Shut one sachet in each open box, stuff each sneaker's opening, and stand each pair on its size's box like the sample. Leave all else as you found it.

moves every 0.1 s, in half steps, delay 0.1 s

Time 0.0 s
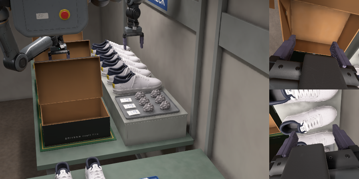C525 R496666768500600500596500528094e536564715 L386688750500600500596500528094e349651670

hold
R500494500e500494500 L500494500
R500480500e500480500 L500480500e500480500
R500468500e500466500 L500468500e500466500
R500464500e500462500 L500464500e500462500
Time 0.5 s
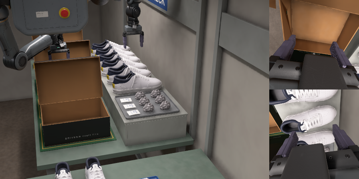C525 R496662768500600500596500528094e536560715 L386684750500600500596500528094e349647670

R500470500e500468500 L500470500e500468500
R500484500e500482500 L500484500e500482500
hold
hold
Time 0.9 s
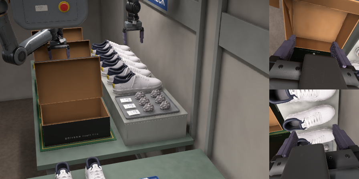C525 R496658768500600500596500528094e536556716 L386680750500600500596500528094e349642670

hold
hold
hold
Re498484504
Re494468509
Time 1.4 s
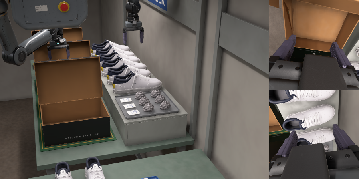C525 R496658768500600500596500528094e536555716 L386680750500600500596500528094e349642670

Re488460515
Re482454521
R500496500e481450519 L500496500502500499500
R500476500e491456501 L500472504513500494500
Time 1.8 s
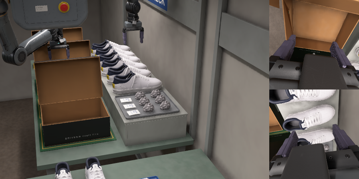C525 R496658768500600500596500528094e532545720 L386680750500600501596500528094e348642669

R500450500e497466488 L502444506526500488500
R500438500e500460478 L504430507531500485500
R500436500 L505426508533500484500
R500438500 L504426510534500486500
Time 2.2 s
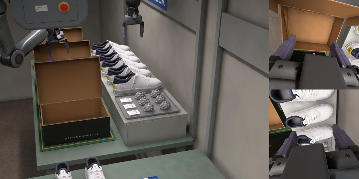C525 R496645768500600500596500528094e532536716 L387666752511597522595483526094e346644663

R500438500 L503426508534500486500
R500438500 L504426507533500484500
R502438499 L504424507533500484500
R502438499 L503424508532500487500
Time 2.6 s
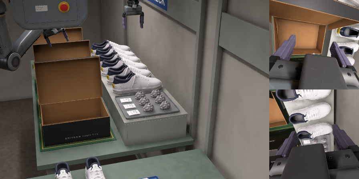C525 R497631768500600500596500528094e531528711 L387649754521586546592466520094e344646656

R499440498 L503428508532500487500
R498462501 L503452505520500490500
R500486500 L501484502507500496500
hold
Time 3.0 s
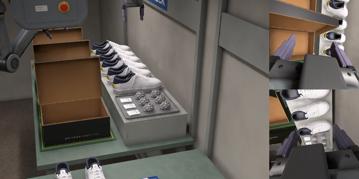C525 R497623768500600500596500528094e530524708 L388638755527577558589458514094e344646653

hold
L500500500
B497500495
B491501485
B483502473
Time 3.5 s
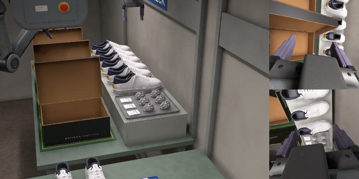C525 R498623766500600500596500527094e531524704 L389638754528577558590458513094e345646652

B476502462
B471503452
B466504444
B461505437
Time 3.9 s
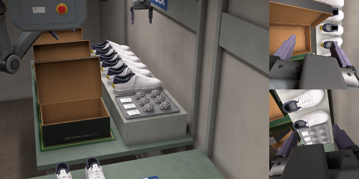C525 R513623742500600500599500515094e539524673 L404638744535577554591458502094e347646648

B457506431
B455506426
B454506424
B454506424
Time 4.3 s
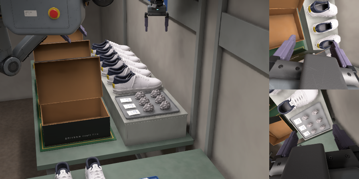C525 R532623696500600500600500493094e542524622 L425638722546577545589458482094e349646641

B454507424
B456507427
B459506432
B463505439
